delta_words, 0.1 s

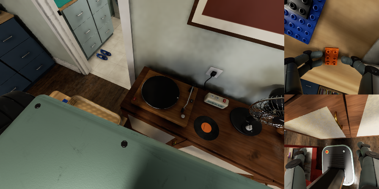R 209 904 -18, -14 81 57, 86 39 -34, 126, tips 0 -75 146, 12 74 147, -12 74 147. L -662 799 259, 0 100 2, -7 2 -100, 41, tips 0 30 129, 12 -28 130, -12 -29 130. Base. Camera 1645, 0 88 47, 100 0 0

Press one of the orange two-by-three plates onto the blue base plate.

R right 0i500500500m500500500 L right 0 tipaway 0 close 4t500495500i500504500m500504500 B500500500
